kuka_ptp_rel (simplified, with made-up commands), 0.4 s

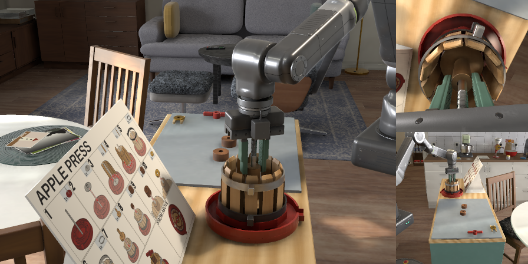R joints -82 52 60 0 69 121, 208 611 125, 0 0 -100, -63 -77 0, 29. Torso joints 506. Base. Camera -258 1418 561, 56 -74 -36, -80 -60 -1

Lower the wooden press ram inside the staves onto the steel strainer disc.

GRIP(56.1)
